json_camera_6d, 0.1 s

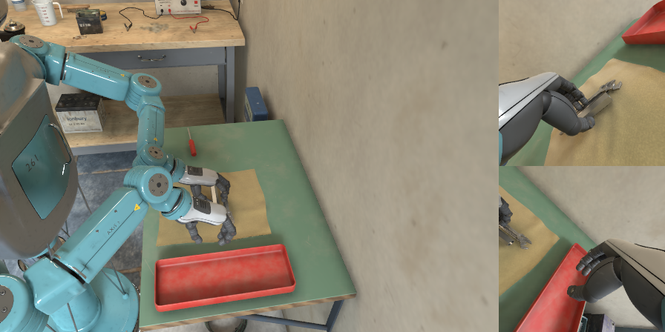R -88 160 811, -3 75 66, 99 -7 13, 33, tips 15 23 124, 21 71 125, 4 71 125. L -97 95 1036, 28 68 68, -94 32 6, 26, tips 15 -28 124, 21 -69 125, 4 -69 125. Base. Camera 788, 3 -74 -67
{"right": {"position": [-0.088, 0.160, 0.811], "rotation": [-0.147, -0.661, 0.736, 0.989, -0.074, 0.132], "gripper": 0.033, "thumb": [0.015, 0.023, 0.124], "index": [0.021, 0.071, 0.125], "middle": [0.004, 0.071, 0.125]}, "left": {"position": [-0.097, 0.095, 1.036], "rotation": [0.179, 0.663, -0.727, -0.944, 0.323, 0.063], "gripper": 0.026, "thumb": [0.015, -0.028, 0.124], "index": [0.021, -0.069, 0.125], "middle": [0.004, -0.069, 0.125]}, "base": [0.000, 0.000, 0.000]}

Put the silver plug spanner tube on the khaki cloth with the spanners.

{"right": {"position": [-0.087, 0.160, 0.811], "rotation": [-0.147, -0.661, 0.736, 0.989, -0.074, 0.132], "gripper": 0.033, "thumb": [0.015, 0.023, 0.125], "index": [0.021, 0.071, 0.125], "middle": [0.004, 0.071, 0.125]}, "left": {"position": [-0.097, 0.096, 1.036], "rotation": [0.178, 0.663, -0.727, -0.944, 0.323, 0.063], "gripper": 0.033, "thumb": [0.015, -0.022, 0.125], "index": [0.021, -0.069, 0.125], "middle": [0.004, -0.070, 0.125]}, "base": [0.000, 0.000, 0.001]}
